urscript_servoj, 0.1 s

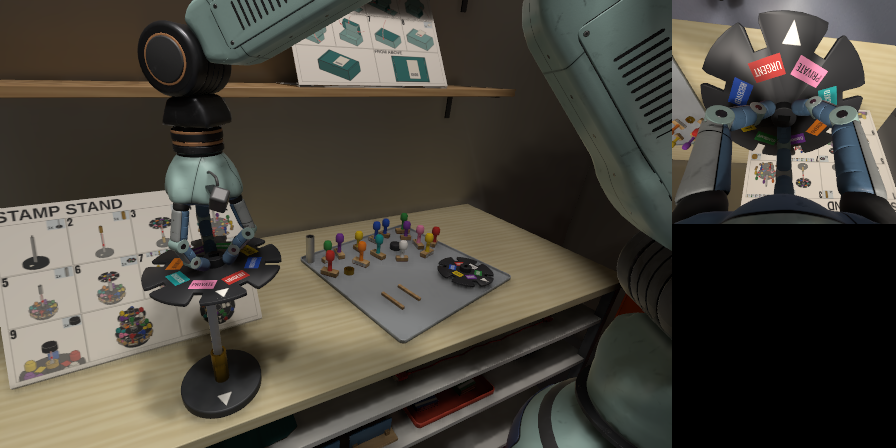R joints -35 27 84 -3 64 -14, 450 308 249, 0 1 -100, 64 76 0, 24, tips 0 -19 144, 17 9 144, -19 11 145. Torso joints 308. Base. Camera 21 451 493, 69 -60 -41, -65 -76 3
servoj([-0.6039, 0.4700, 1.4726, -0.0533, 1.1195, -0.2458])
rq_move(212)
set_thumb([0.000, -0.019, 0.144])
set_index([0.017, 0.009, 0.144])
set_middle([-0.019, 0.011, 0.145])
set_torso([0.308])
set_base([0.000, 0.000, 0.0000])

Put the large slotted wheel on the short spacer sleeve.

servoj([-0.6146, 0.4999, 1.4701, -0.0456, 1.0839, -0.2326])
rq_move(238)
set_thumb([0.000, -0.010, 0.140])
set_index([0.000, 0.002, 0.136])
set_middle([-0.001, 0.001, 0.136])
